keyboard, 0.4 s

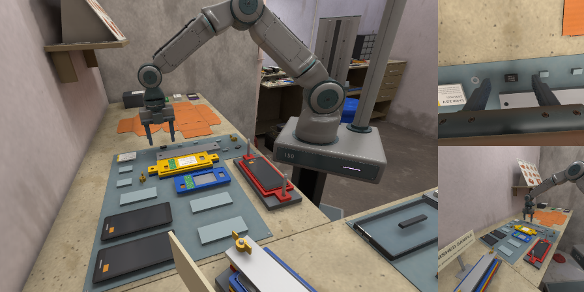R -219 332 684, 0 100 0, 95 0 31, 66. Base. Camera 371, -2 47 88, 100 4 0

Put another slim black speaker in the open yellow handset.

> d1 f11 x30
